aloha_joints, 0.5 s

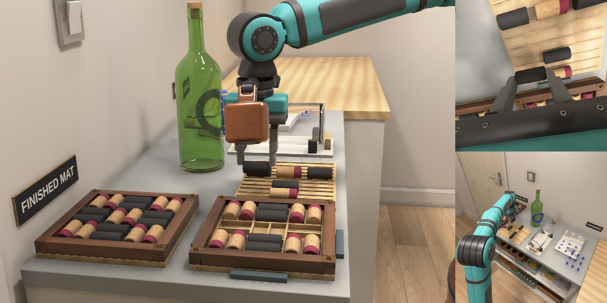R joints -41 20 82 0 77 -60, 663 524 79, 1 0 -100, -98 -20 -1, 49. Camera 338 1398 405, 38 -87 -32, -92 -39 -3
[-0.719, 0.355, 1.434, -0.008, 1.346, -1.048, 0.45]

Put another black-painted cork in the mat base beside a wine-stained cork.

[-0.869, 0.538, 1.155, 0.000, 1.445, -0.909, 0.36]
